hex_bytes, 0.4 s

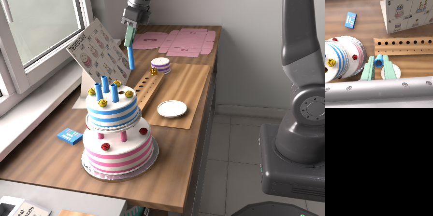R -127 305 902, -33 94 8, 23 0 97, 17. Base. Camera 612, -3 53 84, 100 6 0

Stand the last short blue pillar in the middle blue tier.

7F639861A800800800E60800800800
